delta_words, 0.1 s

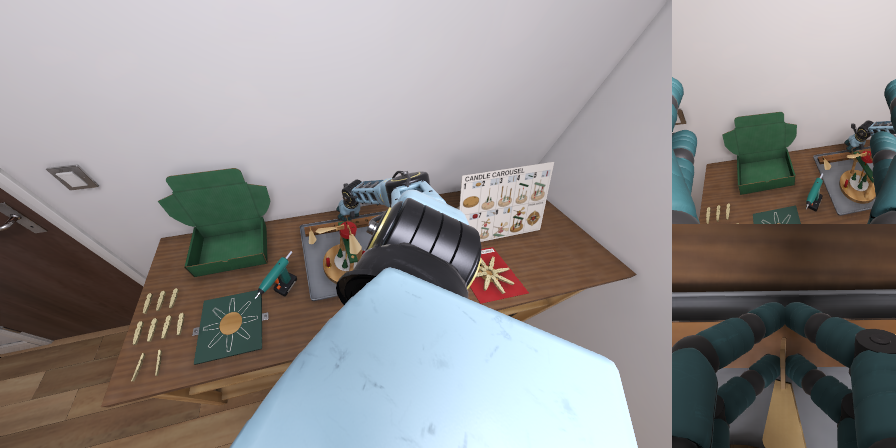R 47 725 677, -8 93 37, 98 0 21, 0, tips 19 -6 131, 19 7 131, -19 7 131, -19 -9 131. L -325 -31 -61, -2 7 100, 100 1 1, 112, tips 19 66 131, 19 -66 131, -19 -66 131, -19 66 131. Base. Head -63 49. Camera 799, 0 76 65, 100 0 0

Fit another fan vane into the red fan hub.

R right 1 up 68 near 1 tipaway 0t500503499i500496498m500495498r500505498 L right 1 tipaway 0 B500500500
